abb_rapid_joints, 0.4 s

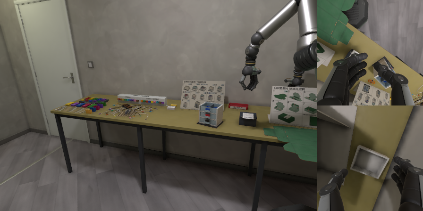R joints 96 28 -119 63 -66 17 139, 659 -270 166, 2 4 -100, 98 -20 1, 112, tips 0 -64 145, 23 64 147, 0 65 147, -23 61 147. L joints 152 -16 146 133 30 26 80, 398 332 335, 1 1 -100, -1 100 1, 15, tips 0 17 144, 23 -15 146, 0 -16 146, -23 -15 146. Torso joints 836. Base. Camera -744 1079 659, 94 -12 -32, -15 -99 -4
T_ROB_R: MoveAbsJ [95.6,27.7,-119.2,62.6,-65.6,17.4,139.2], vmax, fine, tool0;
T_ROB_R: g_MoveTo 111.8;
T_ROB_R: Set_thumb [0.0,-64.3,145.1];
T_ROB_R: Set_index [23.0,64.4,146.7];
T_ROB_R: Set_middle [0.0,65.2,146.8];
T_ROB_R: Set_ring [-23.0,61.2,146.6];
T_ROB_L: MoveAbsJ [152.5,-15.8,146.4,133.2,30.4,26.2,79.8], vmax, fine, tool0;
T_ROB_L: g_MoveTo 15.4;
T_ROB_L: Set_thumb [0.0,17.5,144.4];
T_ROB_L: Set_index [23.0,-15.2,146.3];
T_ROB_L: Set_middle [0.0,-15.6,146.2];
T_ROB_L: Set_ring [-23.0,-15.3,146.3];
Set_torso [835.6];
Set_base [0.0,0.0,0.0];

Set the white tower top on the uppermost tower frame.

T_ROB_R: MoveAbsJ [89.3,24.7,-116.8,55.5,-66.0,14.5,151.1], vmax, fine, tool0;
T_ROB_R: g_MoveTo 88.6;
T_ROB_R: Set_thumb [0.0,-55.4,145.4];
T_ROB_R: Set_index [23.0,53.7,146.8];
T_ROB_R: Set_middle [0.0,49.2,146.7];
T_ROB_R: Set_ring [-23.0,49.6,146.7];
T_ROB_L: g_MoveTo 16.0;
T_ROB_L: Set_thumb [0.0,17.6,144.3];
T_ROB_L: Set_index [23.0,-15.3,146.3];
T_ROB_L: Set_middle [0.0,-15.7,146.1];
T_ROB_L: Set_ring [-23.0,-16.1,146.4];
